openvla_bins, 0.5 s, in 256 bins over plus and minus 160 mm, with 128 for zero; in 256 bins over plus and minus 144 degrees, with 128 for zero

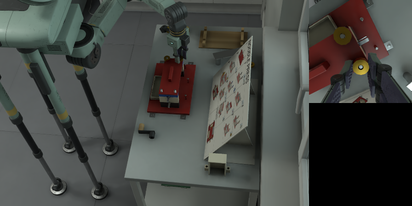R 107 -195 1913, 11 59 80, 61 -67 41, 24. Base. Camera 1560, -11 -59 -80

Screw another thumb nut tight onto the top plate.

128 128 128 127 123 122 83 128 128 128
